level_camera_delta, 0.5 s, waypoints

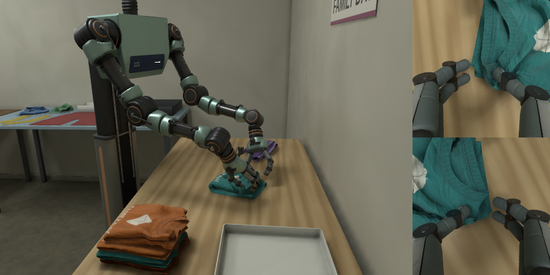R 140 515 1110, 47 85 25, 77 -26 -58, 32, tips 0 -25 145, 12 25 146, -12 24 147. L 207 513 1233, 4 85 -53, -90 26 35, 32, tips 0 25 146, 12 -24 147, -12 -24 147. Base. Camera 565, -1 28 96, 100 3 0

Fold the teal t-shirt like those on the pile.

R535501478499500499501t500500500i500500500m500501500 L537501482500499500501t500501500i500499500m500499500 B500500500
